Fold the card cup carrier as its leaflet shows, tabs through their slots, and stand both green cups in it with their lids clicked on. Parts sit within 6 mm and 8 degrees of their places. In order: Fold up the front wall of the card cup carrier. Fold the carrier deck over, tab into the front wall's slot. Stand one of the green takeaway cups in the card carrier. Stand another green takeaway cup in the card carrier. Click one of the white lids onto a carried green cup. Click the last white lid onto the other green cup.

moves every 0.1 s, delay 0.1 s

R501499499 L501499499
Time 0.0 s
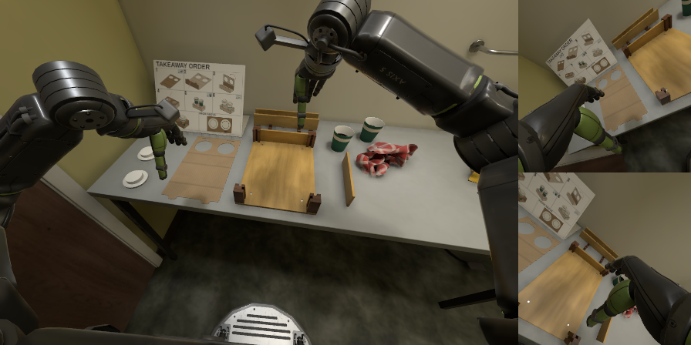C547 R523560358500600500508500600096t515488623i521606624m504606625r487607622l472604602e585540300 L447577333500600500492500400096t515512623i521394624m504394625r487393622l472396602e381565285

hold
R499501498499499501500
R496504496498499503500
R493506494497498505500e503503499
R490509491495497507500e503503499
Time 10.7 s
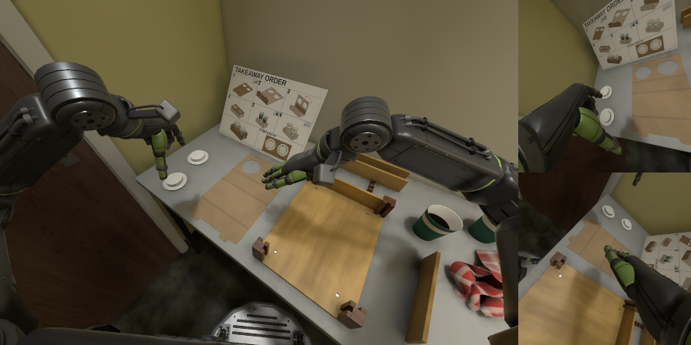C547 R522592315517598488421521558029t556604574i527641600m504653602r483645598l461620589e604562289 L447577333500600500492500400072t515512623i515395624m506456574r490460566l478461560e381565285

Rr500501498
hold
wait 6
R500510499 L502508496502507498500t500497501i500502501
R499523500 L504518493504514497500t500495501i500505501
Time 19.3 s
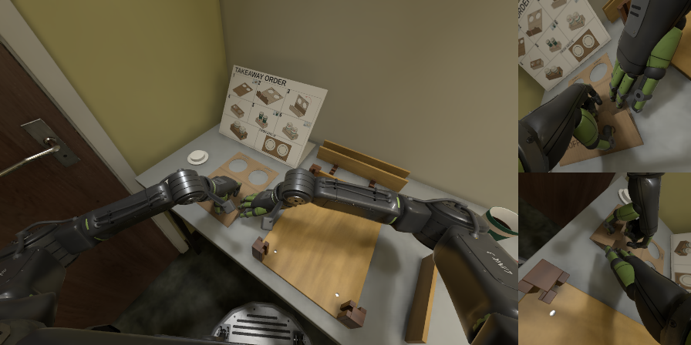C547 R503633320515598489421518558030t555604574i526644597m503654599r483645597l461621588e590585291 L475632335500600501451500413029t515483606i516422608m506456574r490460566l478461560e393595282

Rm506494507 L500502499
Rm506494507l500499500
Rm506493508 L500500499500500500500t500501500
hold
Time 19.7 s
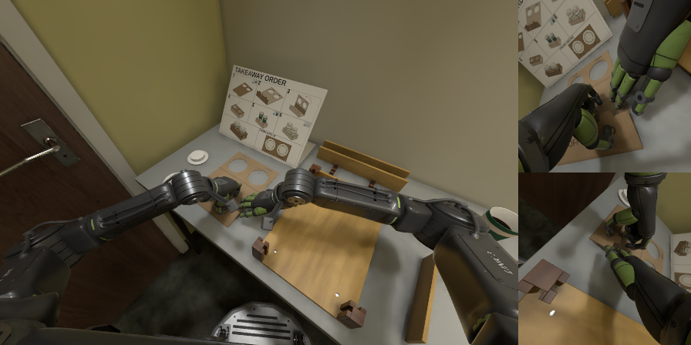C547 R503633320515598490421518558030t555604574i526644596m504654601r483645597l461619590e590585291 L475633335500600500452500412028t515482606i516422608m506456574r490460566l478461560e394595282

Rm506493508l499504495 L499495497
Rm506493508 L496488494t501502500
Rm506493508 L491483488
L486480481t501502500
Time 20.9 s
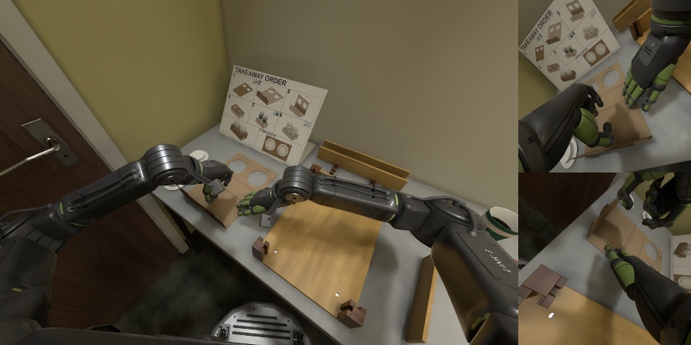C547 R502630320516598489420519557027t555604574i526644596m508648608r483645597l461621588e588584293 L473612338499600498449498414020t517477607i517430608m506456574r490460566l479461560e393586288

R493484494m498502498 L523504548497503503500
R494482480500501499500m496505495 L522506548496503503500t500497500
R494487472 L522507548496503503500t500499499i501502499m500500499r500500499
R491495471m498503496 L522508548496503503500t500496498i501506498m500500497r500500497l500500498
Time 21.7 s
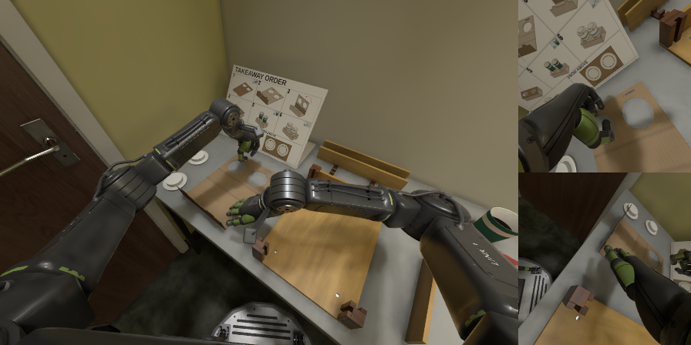C548 R496624309517598488421521558030t555604574i526644596m504653602r483645597l461621588e583583295 L491620378489598484442480421012t517472606i518435606m506456573r490460565l478461559e432579311

L510525521
L505523510501500501500
L501517503
hold
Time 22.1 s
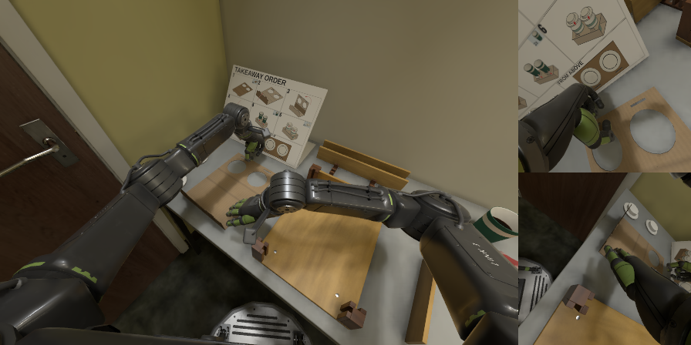C548 R496624308517598488421521558030t555604574i526644596m504654602r483645597l461621588e583584295 L494630384487598483442479422014t517473606i517433607m506456574r490460566l478461559e442578312

hold
R500499499 L499499499
hold
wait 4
R495506498500502500500 L503505497500502500500
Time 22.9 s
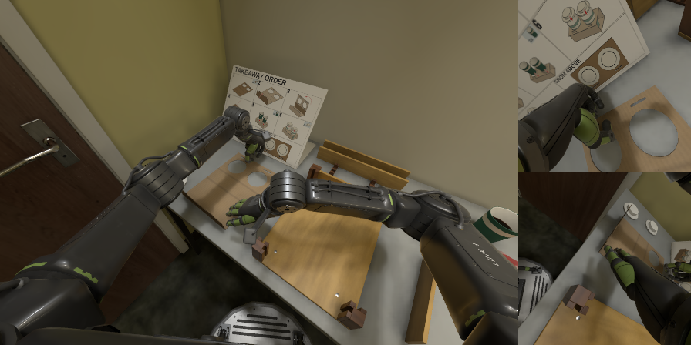C548 R496624308517598488421521558030t555604574i526644596m504654602r483645597l461621588e583584295 L494630384487598483442479421014t517473606i517433607m506456574r490460566l478461559e442579312

R490514496500504500500 L506512495500505500500
R493518496500503500500 L504514496
R500518497e502507496 L501511498
R505515496 L500506498
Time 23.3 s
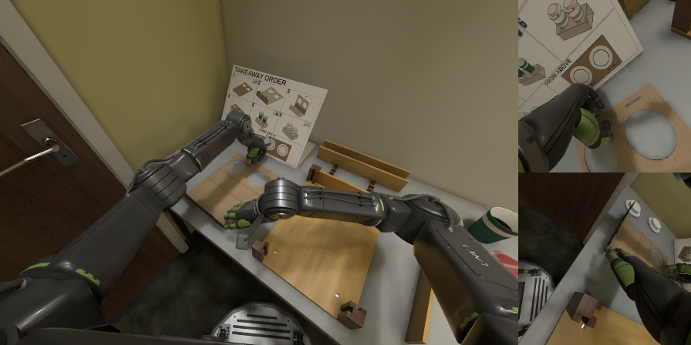C548 R494630307517598487423521561030t555604574i526644596m504654602r483645597l461621588e581587294 L496635384487598484438479424014t517473606i517433607m506456574r490460566l478461559e444581311

R506512495
R504510496 L500502498
Rm500496505 Li499499502
hold
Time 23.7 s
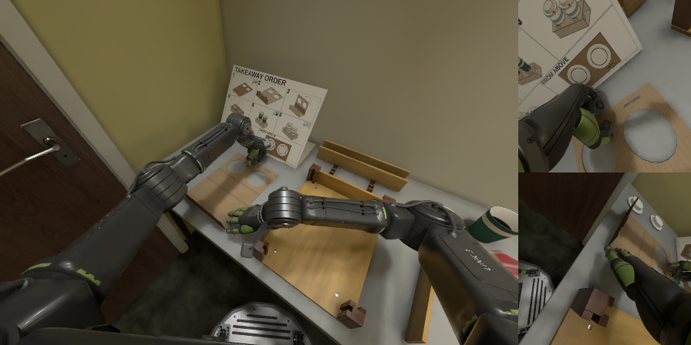C547 R495634307514598490423517561033t555604574i526644596m504658595r482646597l461621588e583589293 L496635384487598485438480424014t517473606i517434607m506456574r490460566l478461559e444581312

Rm500495507 Li499498502
Ri501499501m500494508r500499501 L499502498
Rm500493509 L496502495i499497502
Rm500490511r500498502 L493501491
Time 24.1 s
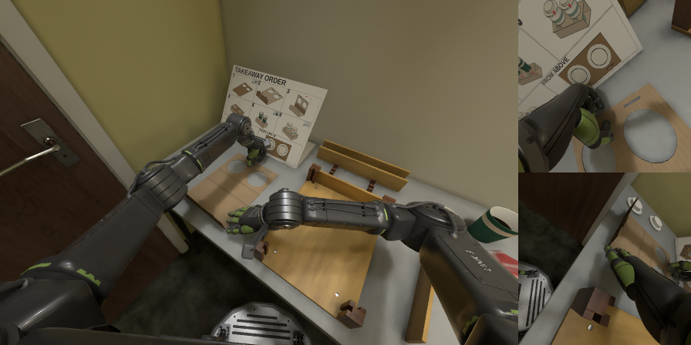C547 R495634307514599490423517561032t555604574i527644596m504658596r483645597l461621588e583589292 L495635384487598485438480424014t517473606i517433607m506456574r490460566l478461559e443582311

Rm500490512 L491501489
Ri500499501 L491500490e485502498
Rm500490511 L494499493
Ri499500500m499489512 L497498496
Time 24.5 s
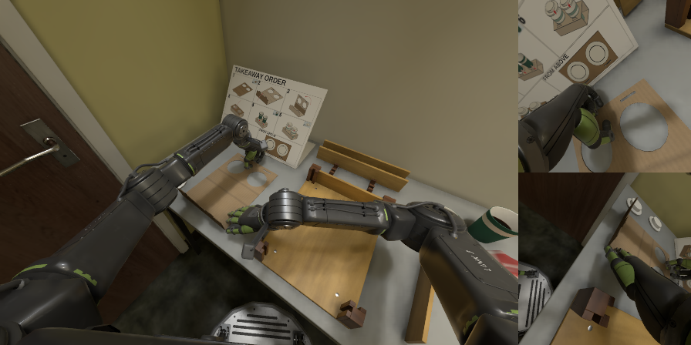C547 R495634307513599490423517561031t555604574i527643597m505657597r483644598l461621588e584589292 L493635380487598485438480424017t517473606i516427610m506456574r490460566l478461559e437583310

Rm499488513 L498494497499501500500i501505499
Ri500501499 L498488497i501506498
Rm498488513r499500500 L497482496i501507498
Rm498487513 L496478495i501508498
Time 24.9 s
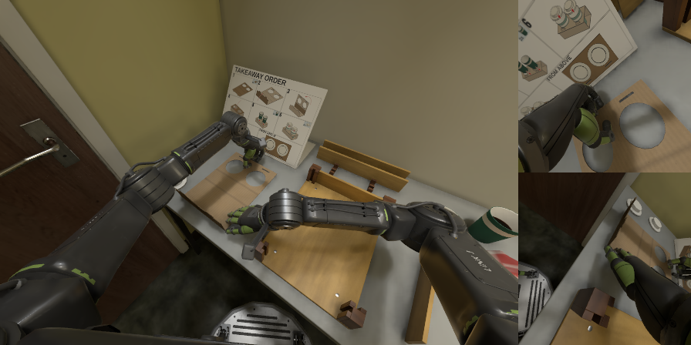C547 R495634307513599490422516561031t555604574i527644597m506656598r482644598l461621588e584589292 L492630379487598484437479425015t517474606i517431609m506456574r490460566l478461559e435581311

Rm497487514r500501499 L494473493i501503499
L492469491i500499500
Rm498487514l500499500 L490469487
Rm498485515 L487470483499500501500
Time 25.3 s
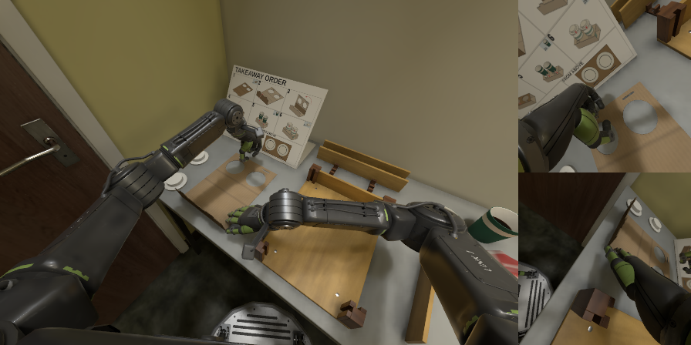C547 R495633307513599490422516561031t555604574i527644596m505656599r482645597l461620588e584589292 L489618376487598485438480425014t517474606i517433608m506456574r490460566l478461559e429579311

Rm498484516 L485472480497500502500
Rl499504495 L483475478496500503500
Rm497484516 L481480475495500504500
Rm497484516 L480485473494500505500t500498500i500501500
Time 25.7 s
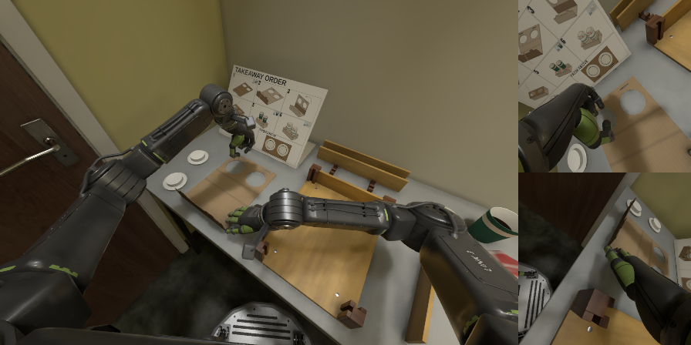C547 R494633307513599491422516561031t555604574i527644596m505655600r482645597l461620589e584589292 L480607365482596479439472426014t517474606i517433608m506456574r490460566l478461559e421576310

Rm497483516 L479490474494500505500t500497499i500503499m500500499r500500499
L481495476494500504500t500496500i500505500m500501500r499500500
Rm498484515 L486503481495500503500t501496500i501505500m500500501r499500500
Rm498483515 L492508489497500502500m500500501r500500501
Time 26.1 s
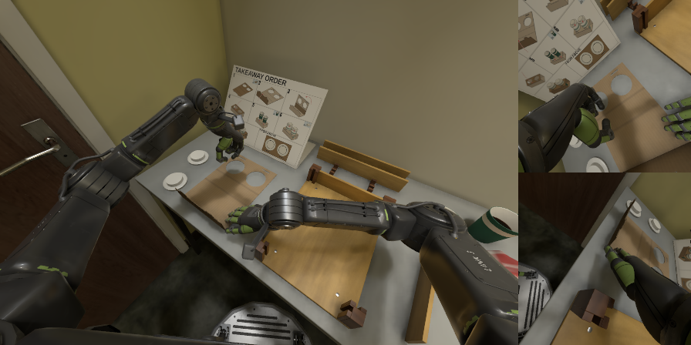C547 R494633307513599491422515561030t555604574i527644596m504654601r482645597l461620588e584589292 L473606356477593473441465428008t517470606i518437608m506457574r490460566l478461559e414576307

Rm498483515 L497506495t500498500i500502500e495499498
L500502498499500501500t500502500r501500500e498497500
Lt500499499i500504498m500500498r500500498l501500499
L501499499t500501500i500501500m500500499r500500499l501500500
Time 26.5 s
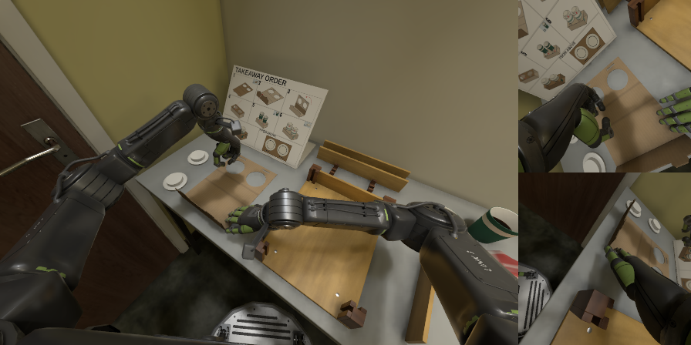C547 R494633307512599491422515561030t555604574i527644596m504654601r482645597l461620588e584589292 L472608355476593471441462428006t518469606i518440608m506457574r490460566l479461559e413576307

Rm498483516 Lt500497499i500503499m500500499r500500499l500500499
Lt500499501i500498501m500500501r500500501l500500501
L501499500
hold
hold
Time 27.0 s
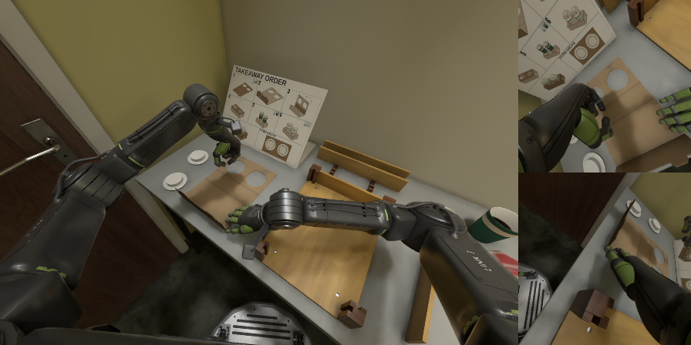C547 R494633307512599491422515561030t555604574i527644596m504654601r482645597l461620588e584589292 L472607355476593471441462429005t518467607i518439608m506457574r490460566l479461560e413576307

hold
Rm498482516 L507502507501500499500t500501500i500499500
L514506517503499498500t500503500i499497500
Rm498482516 L521511526504499497500
L526515533506499496500t500504500i499496500
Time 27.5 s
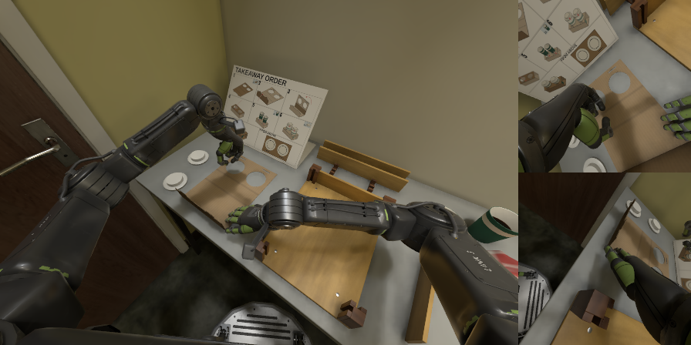C547 R494633307512599491422515561030t555604574i527644596m504654602r482645597l461620588e584589292 L477611362479594474441466427008t518469607i518436608m506457574r490460566l479461560e419576309

L528516535506499495500
L528517535506499495500t500503500i500497500
L525520532506499496500
L520524526505499497500
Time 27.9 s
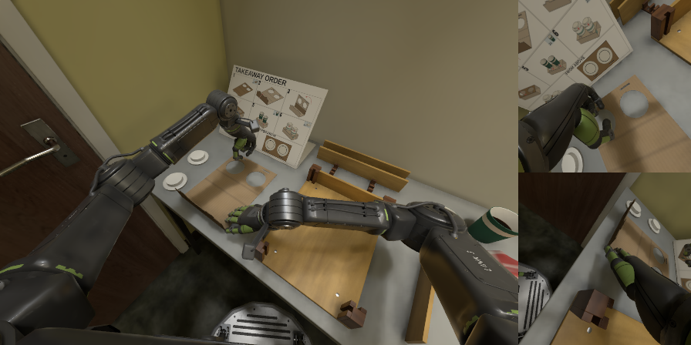C547 R494633307512599491422515561030t555604574i527644596m504654602r482645597l461621588e584589292 L489619377485597481440476424013t518473607i517433608m506457574r490460566l479461560e432577312

L515529519
L509532512502499499500
Rm498482516 L505527505
L502519501501500500500
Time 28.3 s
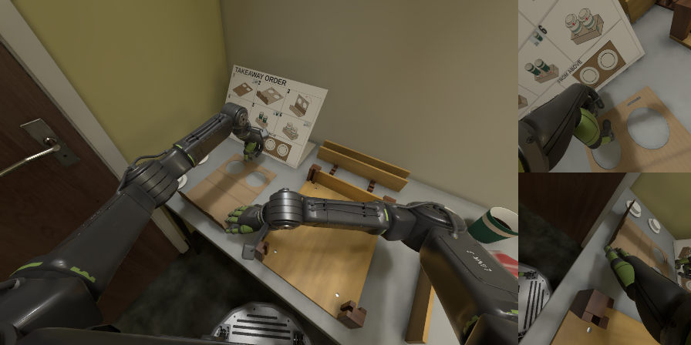C547 R494633307512599491422515561030t555604574i527644596m504654602r482645597l461621588e584589292 L493631383487598483440479423014t518473607i517433608m506457574r490460566l479461560e441580312

L501513500
L500511500
L500506499
hold
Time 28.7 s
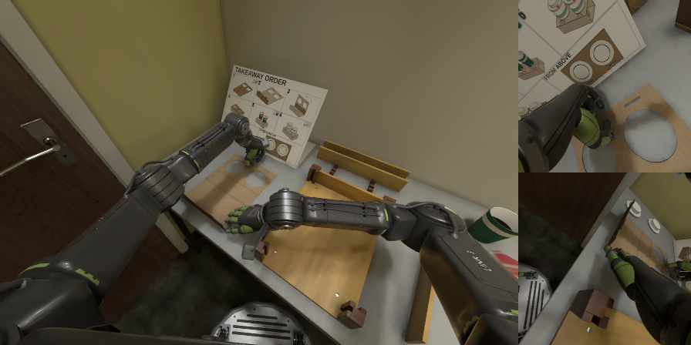C547 R494633307512599491422515561030t555604574i527644596m504654602r482645597l461621588e584589292 L494636384488598484440480423013t518473607i518434607m506457574r490460566l479461560e442581311

L499503498
hold
Li499498502
L497503496
L495502493i499497502
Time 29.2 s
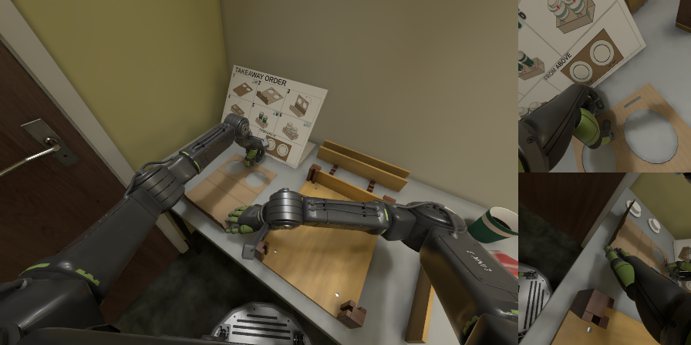C547 R494633307512599491422515561030t555604574i527644596m504654602r482645597l461621588e584589292 L494635384488598485440480422014t518473607i517433607m506457574r490460566l479461560e441582311

L494502492i499498502
L494502492
L494502492
L494502492
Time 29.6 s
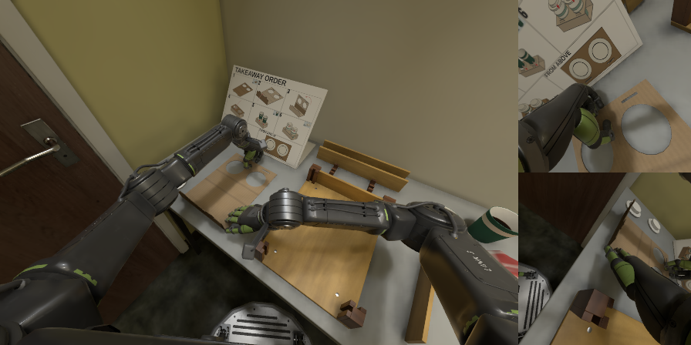C547 R494633307512599491422515561030t555604574i527644596m505653602r482645597l461621588e584589292 L492635381488598485440481422015t518473607i517429609m506457574r490460566l479461560e437584310

L495500494
L497498496i500504500
Rm497482516 L498494496i501506499
L498489496
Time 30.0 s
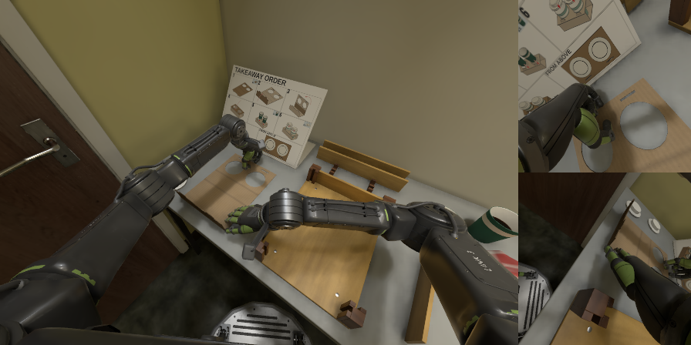C547 R494633307512599491422515561030t555604574i527644596m505653602r482645597l461621588e584589292 L491634380488598484440480422017t518474607i516427610m506457574r490460566l479461560e436584310

L498485496i501508498
L499484496i502509497
L498490496i502510497e496494502
Rm496484515 Li502509497
